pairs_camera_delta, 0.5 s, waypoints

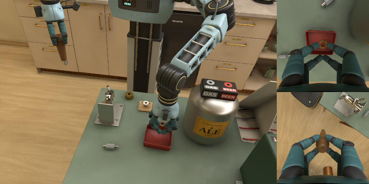R -288 -190 746, -4 76 65, 40 61 -68, 11, tips 19 -14 130, 19 13 130, -19 12 130, -19 -13 130. L 84 126 728, -4 76 65, 99 13 -9, 18, tips 19 18 130, 19 -17 131, -19 -7 127, -19 7 127. Camera 1464, 4 -76 -65

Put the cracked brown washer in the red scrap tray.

R: position x=+0 y=+0 z=+0 rotation rx=+0.0 ry=+0.0 rz=+0.0 grip=-11 thumb thumb_x=-1 thumb_y=+8 thumb_z=-4 index index_x=+4 index_y=-14 index_z=-7 middle middle_x=+4 middle_y=-12 middle_z=-6 ring ring_x=+4 ring_y=+13 ring_z=-6 | L: position x=-9 y=+19 z=+19 grip=-15 thumb thumb_x=+0 thumb_y=-7 thumb_z=-2 index index_x=+0 index_y=+12 index_z=-4 middle middle_x=+0 middle_y=+2 middle_z=-1 ring ring_x=+0 ring_y=-1 ring_z=-1
